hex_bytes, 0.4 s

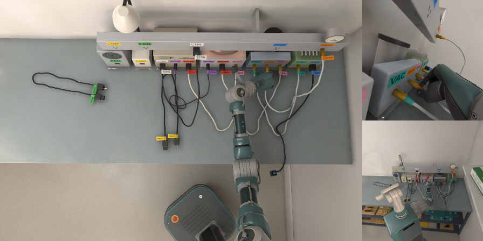R 400 1237 383, 41 79 46, 84 -53 15, 0, tips 15 37 124, 16 57 126, 6 44 73, -10 40 65, -22 39 59. Base. Camera 2125, 0 99 13, 100 0 0

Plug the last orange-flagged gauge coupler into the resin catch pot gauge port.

84280780D800800800FFF80F8A779F81F75E7928018027DF8008007DD8078007DF8008007FD
